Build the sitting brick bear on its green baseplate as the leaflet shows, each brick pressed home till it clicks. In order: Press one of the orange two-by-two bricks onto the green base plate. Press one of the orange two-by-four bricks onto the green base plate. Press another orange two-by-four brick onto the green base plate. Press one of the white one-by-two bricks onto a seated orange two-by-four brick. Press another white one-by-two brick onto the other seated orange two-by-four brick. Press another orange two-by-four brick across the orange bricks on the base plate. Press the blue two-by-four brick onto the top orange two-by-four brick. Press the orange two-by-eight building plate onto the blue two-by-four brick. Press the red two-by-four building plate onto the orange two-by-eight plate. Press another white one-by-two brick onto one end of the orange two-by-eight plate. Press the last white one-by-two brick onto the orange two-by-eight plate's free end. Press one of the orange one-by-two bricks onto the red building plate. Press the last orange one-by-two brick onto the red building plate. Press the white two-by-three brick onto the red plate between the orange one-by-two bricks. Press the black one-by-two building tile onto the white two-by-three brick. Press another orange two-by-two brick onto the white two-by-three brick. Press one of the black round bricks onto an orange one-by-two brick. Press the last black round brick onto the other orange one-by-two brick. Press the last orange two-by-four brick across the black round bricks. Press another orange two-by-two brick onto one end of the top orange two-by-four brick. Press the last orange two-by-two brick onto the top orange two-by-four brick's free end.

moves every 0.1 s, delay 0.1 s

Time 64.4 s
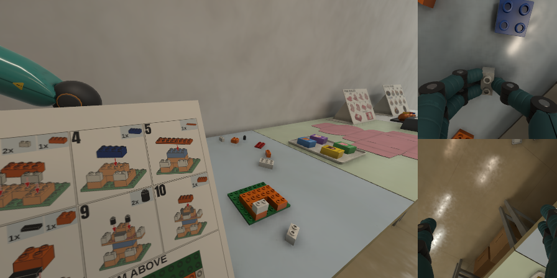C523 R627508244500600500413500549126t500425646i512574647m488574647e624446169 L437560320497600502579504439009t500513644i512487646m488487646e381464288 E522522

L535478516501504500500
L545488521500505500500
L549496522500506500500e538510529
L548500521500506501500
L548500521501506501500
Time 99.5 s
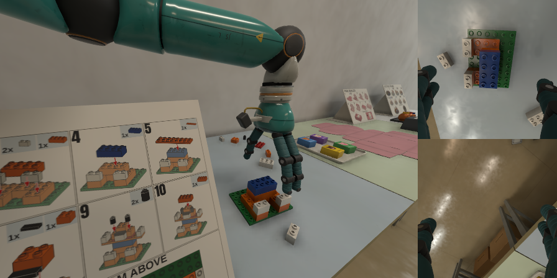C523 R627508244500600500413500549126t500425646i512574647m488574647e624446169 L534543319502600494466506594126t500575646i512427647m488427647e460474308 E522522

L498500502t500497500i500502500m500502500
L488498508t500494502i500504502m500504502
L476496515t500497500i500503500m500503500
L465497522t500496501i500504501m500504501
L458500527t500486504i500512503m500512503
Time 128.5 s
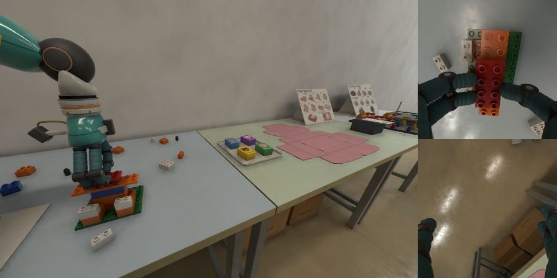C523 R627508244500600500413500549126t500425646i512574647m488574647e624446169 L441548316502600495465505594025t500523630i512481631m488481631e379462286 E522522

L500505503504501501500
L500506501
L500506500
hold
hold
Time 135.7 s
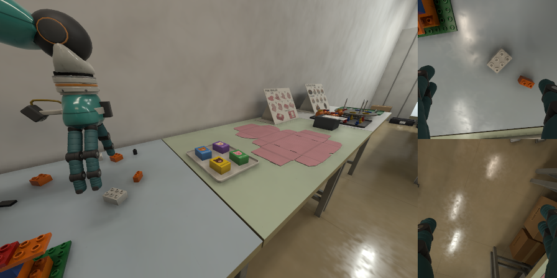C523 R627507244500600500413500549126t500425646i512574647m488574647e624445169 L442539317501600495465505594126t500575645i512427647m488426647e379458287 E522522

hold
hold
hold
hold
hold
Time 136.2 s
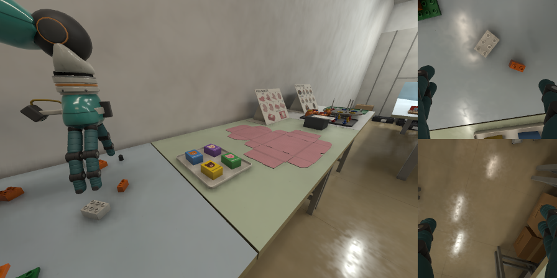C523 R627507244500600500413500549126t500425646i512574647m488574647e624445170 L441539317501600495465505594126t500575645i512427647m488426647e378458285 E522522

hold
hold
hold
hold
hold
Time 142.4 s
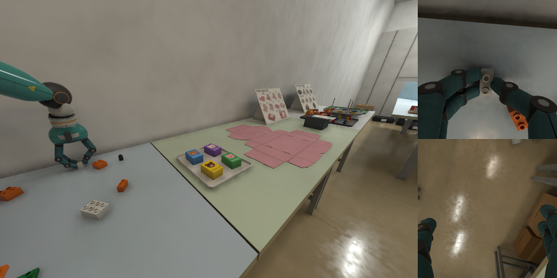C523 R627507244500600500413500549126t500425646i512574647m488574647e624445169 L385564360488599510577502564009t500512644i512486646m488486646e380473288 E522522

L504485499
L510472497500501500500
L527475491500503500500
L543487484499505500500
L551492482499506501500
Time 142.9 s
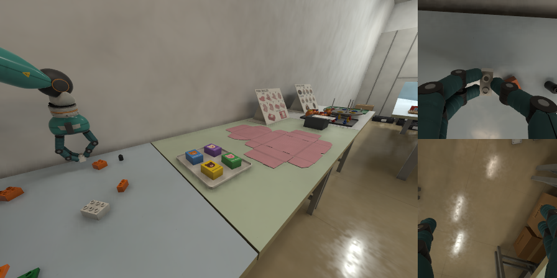C523 R627507244500600500413500549126t500425646i512574647m488574647e624445169 L396555356488599511579503561009t500512644i512486646m488486646e379466286 E522522

L552493482500507500500
L552493482500508500500
L552493482499509500500
L552494481499510500500e511499511
L552494482499510500500
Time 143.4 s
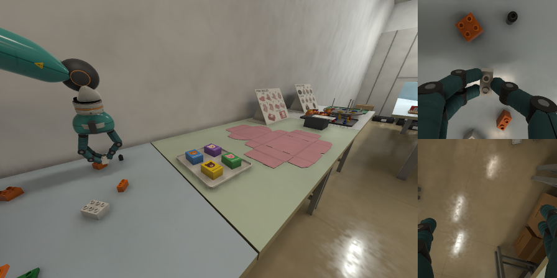C523 R627507244500600500413500549126t500425646i512574647m488574647e624445169 L421551347489599512587504549009t500512644i512486646m488486646e381465288 E522522

L552494482500510500500
L552493482500511500500
L552494481499511500500
L552494482499511500500
L551494482500511501500t500472483i500526487m500526487
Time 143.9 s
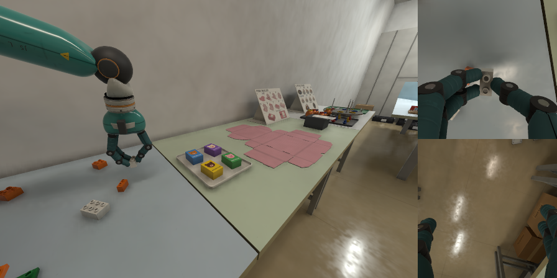C523 R627507244500600500413500549126t500425646i512574647m488574647e624445169 L450548337491599514595504531009t500512644i512486646m488486646e389468296 E522522

L552493482500511501500e532505519
L552493481500511500500e535504518
L552493481500511500500e537505517
L551494482500510500500e540506516
L551494482500510500500
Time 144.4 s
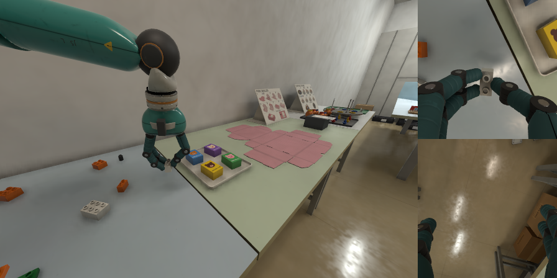C523 R627508244500600500413500549126t500425646i512574647m488574647e624445170 L481544326493598516600505508009t500512644i512486646m488486646e412472307 E522522

L551494482500510500500
L552493482500509500500
L552493482500508500500
L551493482500508500500
L548494483500507500500
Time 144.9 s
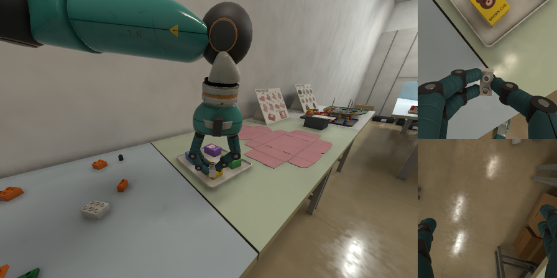C523 R627507244500600500413500549126t500425646i512574647m488574647e624445169 L506541317495598517600506493009t500512644i512486646m488486646e432474311 E522522

L543495485501506500500
L535496487501504500500
L526496491500503500500
L514498495
hold
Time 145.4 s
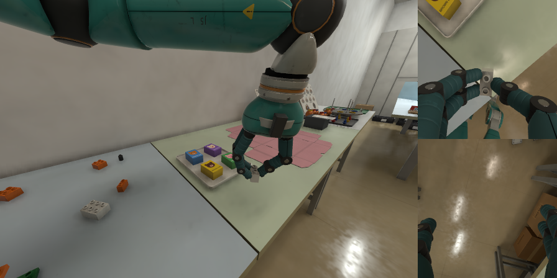C523 R627507244500600500413500549126t500425646i512574647m488574647e624445169 L526538310496598518599507484009t500512644i512486646m488486646e454474310 E522522

L500500500
hold
hold
B497501506
B493504516
B488507528
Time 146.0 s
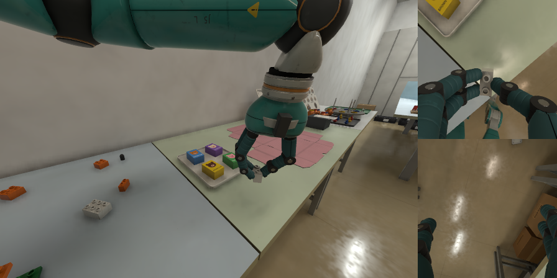C523 R627508244500600500413500549126t500425646i512574647m488574647e624445169 L526538310496598518599507485009t500512644i512486646m488486646e455474310 E521522

B483509539
B479511548
B475513557
B472515565
B469516570
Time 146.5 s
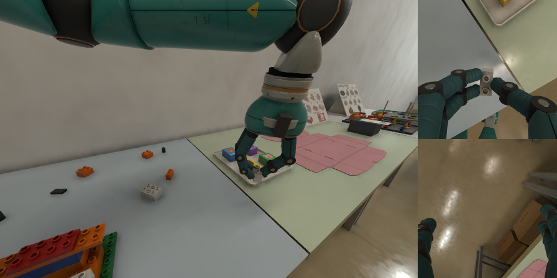C523 R627508244500600500413500549126t500425646i512574647m488574647e624445169 L526538310496598518599506485009t500512644i512486646m488486646e454474310 E521522

B467516575
B466517577
B465517578
B466517577
B467516575
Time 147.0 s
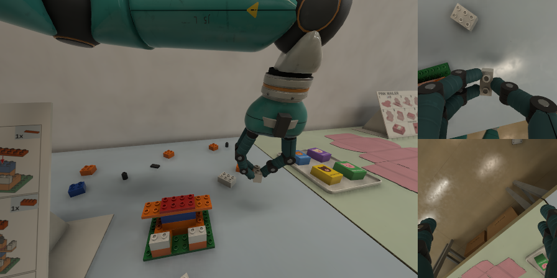C523 R627507244500600500413500549126t500425646i512574647m488574647e625445169 L526538310497598518599506484009t500512644i512486646m488486646e454474310 E522522

B469515570
B472514564
Lt500472484 B475513557
B479511548
B484509538
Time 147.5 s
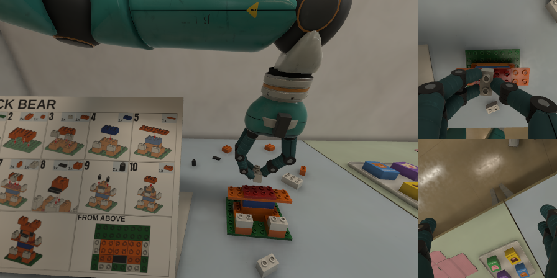C523 R627507244500600500413500549126t500425646i512574647m488574647e625445170 L526538310497598518599506484009t500512644i512486646m488486646e454474310 E522522

B489506528
B493504517
hold
hold
hold
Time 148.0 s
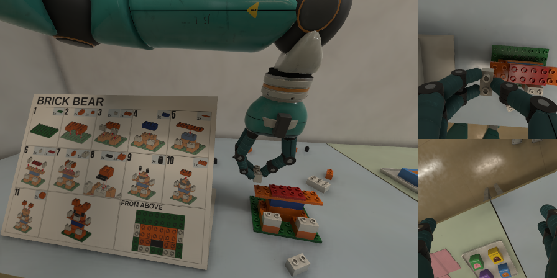C523 R627507244500600500413500549126t500425646i512574647m488574647e624445169 L526538310497598518599506484009t500512644i512486646m488486646e454474310 E522522

hold
hold
L504507500
L508514501500501500500
L506516501
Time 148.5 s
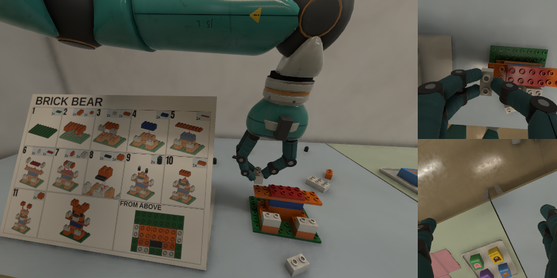C523 R627507244500600500413500549126t500425646i512574647m488574647e624445169 L527540310496598518599506484009t500512644i512486646m488486646e455475310 E522522

L502512501
L500507500
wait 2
L500500500
Lt500473484m500527486
L500501501499500501500
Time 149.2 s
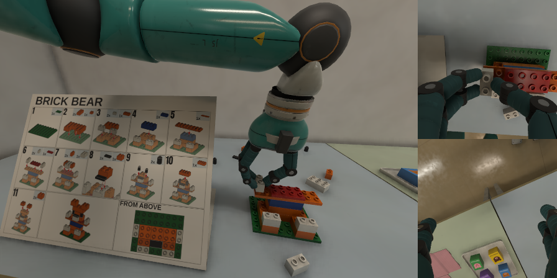C523 R627507244500600500413500549126t500425646i512574647m488574647e624445169 L528544310497598518598506484009t500512644i512486646m488486646e457478309 E522522

L501502501498499501500
L501503500498499501500
L500504500
L500504500
hold
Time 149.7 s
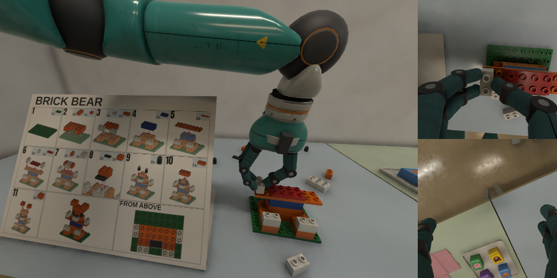C523 R627507244500600500413500549126t500425646i512574647m488574647e624445169 L528546310495599515598507484009t500512644i512486646m488486646e457479309 E522522

hold
L500503500
L500505500
L500506500
L500506500
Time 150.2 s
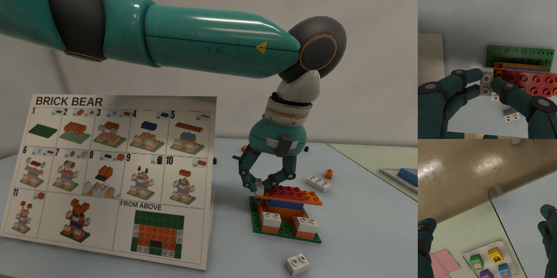C523 R627508244500600500413500549126t500425646i512574647m488574647e624445169 L528547310495599516598507484009t500512644i512486646m488486646e458479309 E522522

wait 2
L500503500
L500501500t500479490i500521491m500521490
L500500500t500493497i500507497m500507497
Lt500501500i500499500m500499500
Lt500502500i500498500m500498500
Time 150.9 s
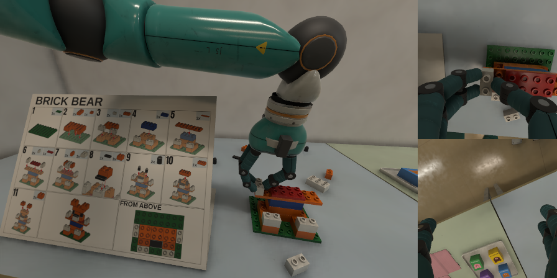C523 R627508244500600500413500549126t500425646i512574647m488574647e624445169 L528547310495599516598508484010t500513644i512485646m488485646e458479309 E522522

hold
hold
L500499500
L501487498500502500500
L502476494500505500500t500504500i500497500m500497500
L506479483498514500500t500508500i500495500m500495500
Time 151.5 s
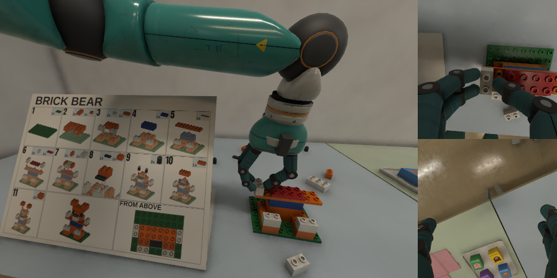C523 R627507244500600500413500549126t500425646i512574647m488574647e624445169 L529543309496599516598507482014t500515644i512483646m488483646e457476309 E522522

L509491472496524500500t500507501
L510497470496528501500t500505501i500497501
L509500473496529501500
L508503476496529501500m500499500
L507505477496529502500i500499500
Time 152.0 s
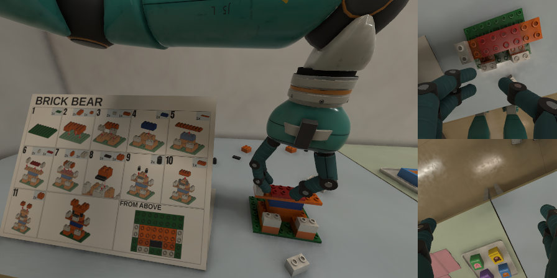C523 R627507244500600500413500549126t500425646i512574647m488574647e624445169 L533539297500599511583506445027t500523645i512478647m488478646e460475309 E522522

L507509479497529502500
L507514480497528502500
L505522484497528503500
L504527488497527503500
L502527494498519502500
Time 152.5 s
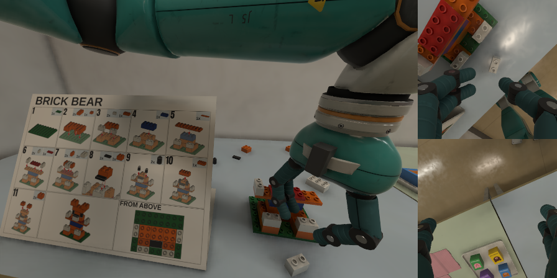C523 R627507244500600500413500549126t500425646i512574647m488574647e624445169 L537546286500600505542505409028t500523645i512477647m488478646e466478306 E522522

L501523497499511500500
L500514499
L500504500500501500500
hold
L500500500
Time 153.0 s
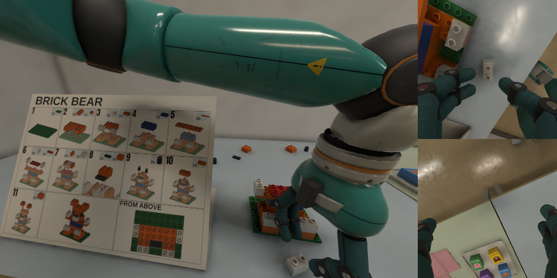C523 R627507244500600500413500549126t500425646i512574647m488574647e624445169 L537555284499600504523504403028t500523645i512477647m488478646e468483305 E522522

L500502500
L500511500500498500500
L501519501500496500500
L501521501
L500516501
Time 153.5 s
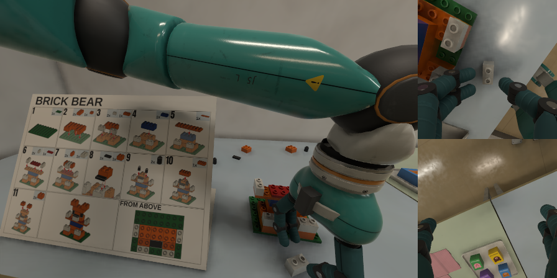C523 R627507244500600500413500549126t500425646i512574647m488574647e624445169 L537560284499600503526504404028t500523645i512477647m488478646e468487304 E522522

L500509500
hold
hold
L500500500500499500500t500496500i500504500m500503500
Lt500495500i500505500m500504500
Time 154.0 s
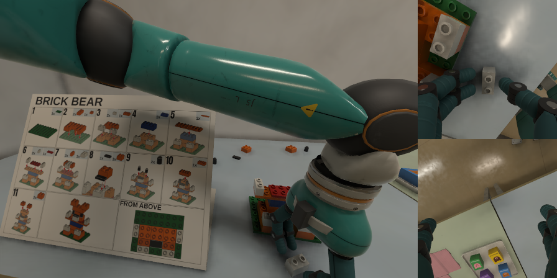C523 R627507244500600500413500549126t500425646i512574647m488574647e624445169 L537564284499600503527504404028t500523645i512477647m488478646e468488303 E522522

Lt500495500i500505500
Lt500495500i500505500m500504500
Lt500495500i500505500m500504500
Lt500495500i500505500m500504500
Lt500495500i500505500m500504500
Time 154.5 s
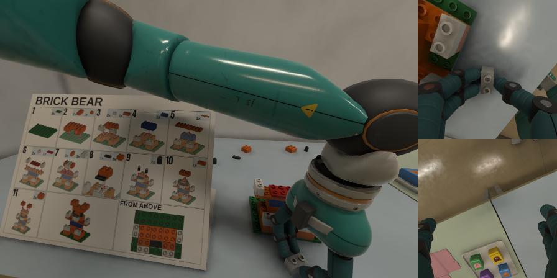C523 R627507244500600500413500549126t500425646i512574647m488574647e624445169 L537564284499600503527504404014t500515646i512485647m488484646e468488303 E522522

Lt500495498i500505498m500503499
Lt500482491i500514494m500513495
Lt500471482i500523488m500522489
Lt500469480i500526487m500525488
Li500526487m500525488
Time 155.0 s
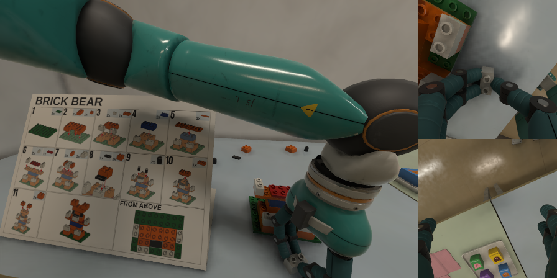C523 R627507244500600500413500549126t500425646i512574647m488574647e624445169 L537564284499600503527504404009t500512644i512486646m488485646e468488303 E522522

Lt500470482
Li500527486
hold
L500498500
L500486500
L501473501500497500500
L504466505501486500500
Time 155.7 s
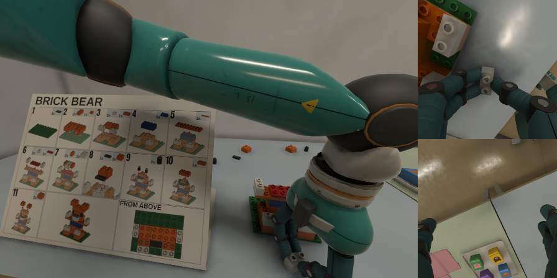C523 R627507244500600500413500549126t500425646i512574647m488574647e624445169 L537560284499600504528504404009t500512644i512486646m488485646e468485304 E522522

L508465509501476500500
L511470512501472501500
L513477515501471501500
L516482517501470501500
L517487519501470501500
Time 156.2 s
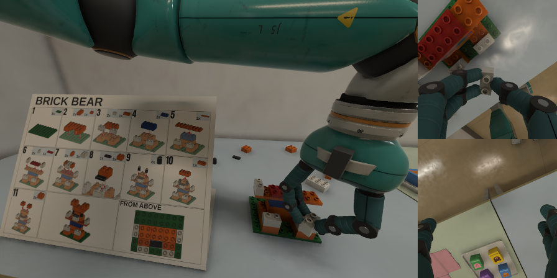C523 R627507244500600500413500549126t500425646i512574647m488574647e624445169 L543544290496600504568505427009t500512644i512486646m488485646e473478304 E522522

L518490521501470501500
L519492522501471501500
L521494523502472500500
L521499523501475500500
L514508517501482501500
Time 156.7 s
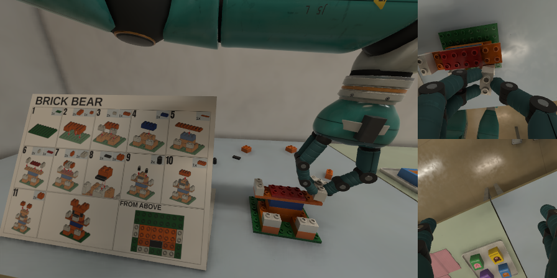C523 R627507244500600500413500549126t500425646i512574647m488574647e624445169 L552539301493600502595507469009t500512644i512486646m488485646e481476299 E522522

L507514509501490500500
L503511504501496500500
hold
hold
hold
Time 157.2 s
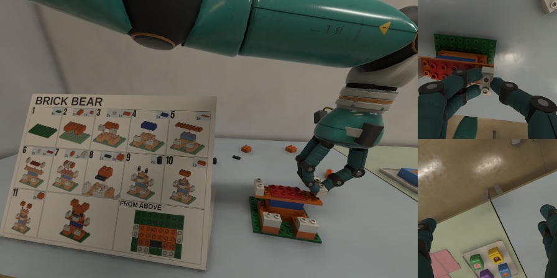C523 R627507244500600500413500549126t500425646i512574647m488574647e624445169 L556543306492600502599509487009t500512644i512486646m488485646e487478295 E522522

L499502499499500499500
L499504499498500499500
L500506499
L500506499499500500500
hold
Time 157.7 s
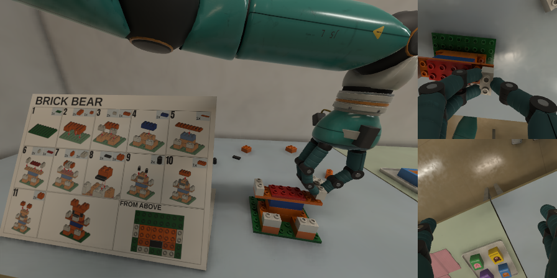C523 R627507244500600500413500549126t500425646i512574647m488574647e624445169 L556545305493600500599507487009t500512644i512486646m488485646e487479295 E522522

L500501500
hold
Lt500471483m500526487
L500501500
L500503500
L500505500
L500506500
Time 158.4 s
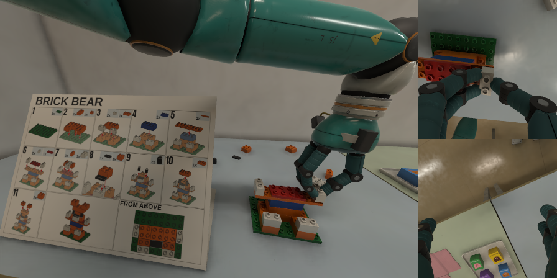C523 R627507244500600500413500549126t500425646i512574647m488574647e624445169 L556546305493600499599507487009t500512644i512486646m488485646e487479295 E522522

L500506500
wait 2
L500503500
L500500500t500478488i500521490m500520491
Lt500492497i500508498m500507498
Lt500501500i500499500m500499500
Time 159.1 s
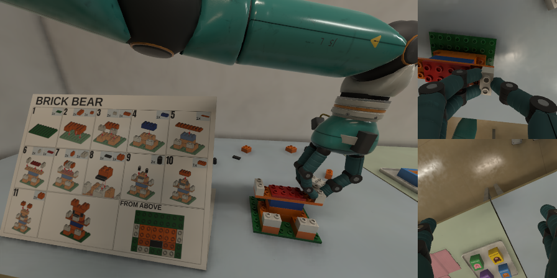C523 R627508244500600500413500549126t500425646i512574647m488574647e624445169 L556547305492600499599507487009t500512644i512486646m488485646e487480295 E522522

Lt500502500i500498500m500498500
L500501500t500503500i500497500m500497500
Lt500503500i500496500m500496500
Lt500505500i500496500m500496500
Lt500505500m500498500
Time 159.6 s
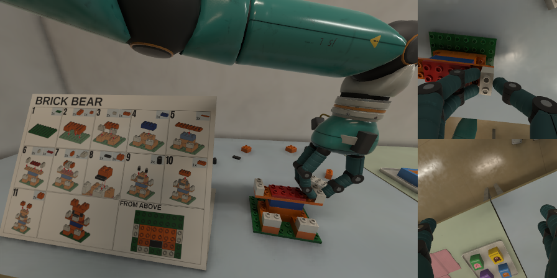C523 R627507244500600500413500549126t500425646i512574647m488574647e624445169 L556547305492600499599507487018t500517645i512482647m488481646e487480295 E522522

hold
Lt500502501
L500498501
L497485503500499500500
L493474509t500502500i500498500m500498501
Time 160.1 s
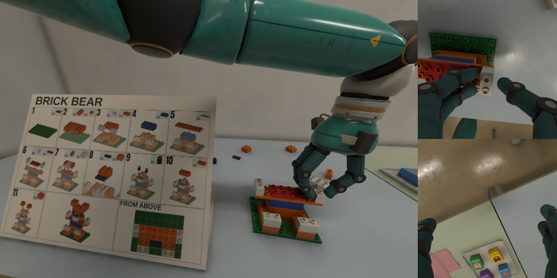C523 R627507244500600500413500549126t500425646i512574647m488574647e624445169 L556546305493600499599507487024t500521646i512480647m488480646e486478296 E522522

L482480523500498500500
L471493536500496500500i500498500m500498500
L466499543499495500500t500501500
L465500544500495500500
L464501543500495500500
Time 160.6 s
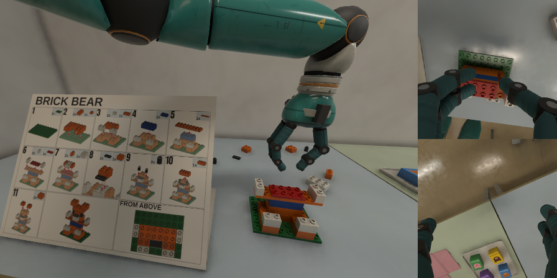C523 R627507244500600500413500549126t500425646i512574647m488574647e624445169 L545539319493600499599507492028t500523646i512478647m488478647e477475302 E522522

L464500542500494500500
L461500538500493500500
L457502535500493500500
L454503530500493500500
L452503526501493499500
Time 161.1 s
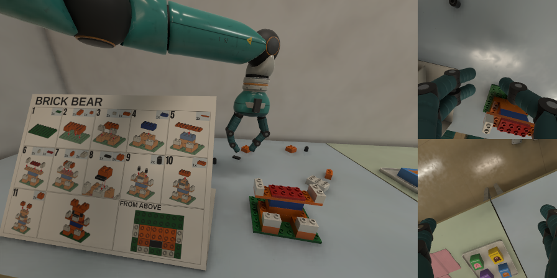C523 R627507244500600500413500549126t500425646i512574647m488574647e624445169 L524539341493600498600507504029t500524646i512478647m488477646e461475308 E522522

L449503520501492499500
L447503515500492500500
L446504510500492500500
L445505506500492500500
L445505504500491500500
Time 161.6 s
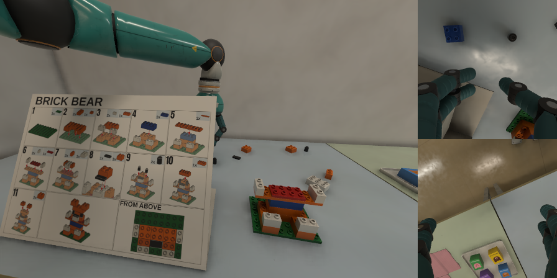C523 R627507244500600500413500549126t500425646i512574647m488574647e624445169 L496541351495600498598505519029t500524646i512478647m488477646e437475312 E522522

L444505504500491500500
L445505504500491500500
L445504504500492500500
L445504503500492500500
L445505503500492500500
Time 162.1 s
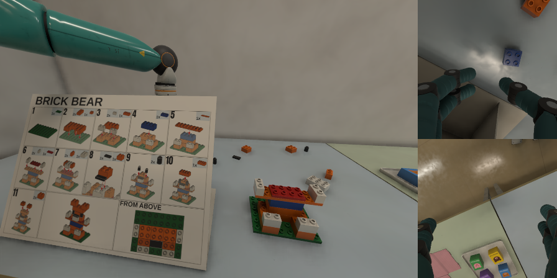C523 R627507244500600500413500549126t500425646i512574647m488574647e624445169 L466543354496600498594505534029t500524646i512478647m488477646e412474307 E522522

L445505504500492500500
L445504504500492500500
L445504504500492500500
L444505504500492500500
L444505503500493500500
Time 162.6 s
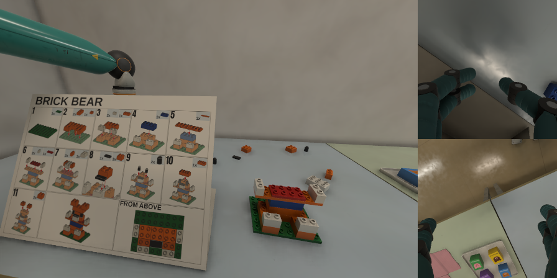C523 R627507244500600500413500549126t500425646i512574647m488574647e624445169 L435546356496600498587504548029t500524646i512478647m488477646e394471298 E522522

L445504503500493500500
L445504504500493500500
L445504504501494500500
L445504504501494500500
L445504504500495500500
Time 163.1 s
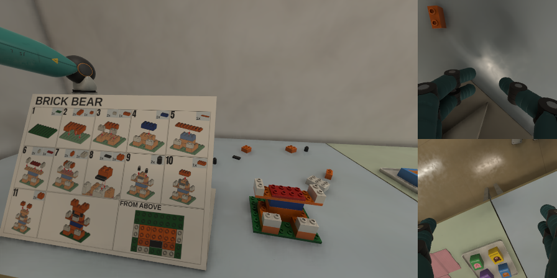C523 R627507244500600500413500549126t500425646i512574647m488574647e624445169 L405548358497600498580504559029t500524646i512478647m488477646e384470291 E522522

L449505503500496500500
L455506503501496500500
L468511502
L482515501500499501500
L492511501
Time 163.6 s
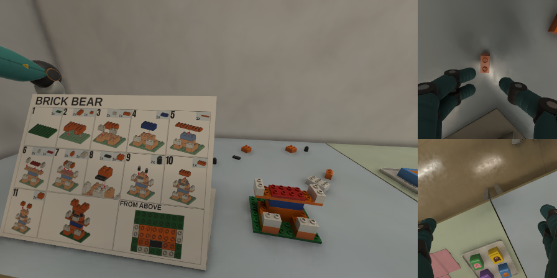C523 R627507244500600500413500549126t500425646i512574647m488574647e624445169 L379553359498600498576503565029t500524646i512478647m488477646e382474289 E522522

hold
hold
hold
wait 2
L501500501
hold
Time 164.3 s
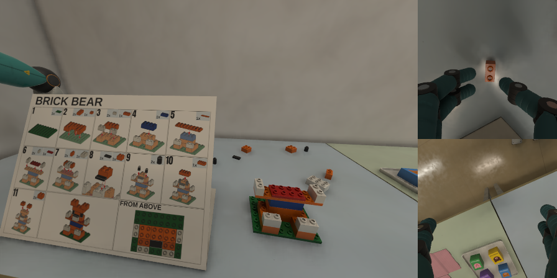C523 R627507244500600500413500549126t500425646i512574647m488574647e624445169 L378555360497600498575503566029t500524646i512478647m488477646e382474289 E522522

hold
hold
L502511500500499500500
L503521500500498500500
L503523500
L501517501
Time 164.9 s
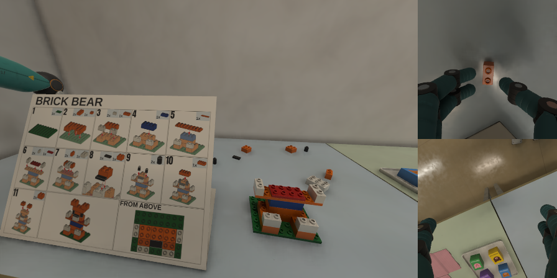C523 R627508244500600500413500549126t500425646i512574647m488574647e624445169 L379561360497600497574504567029t500524646i512478647m488477646e384479291 E522522

L500509500
hold
L500500500
Lt500496500i500505500m500504500
Lt500495500i500506500
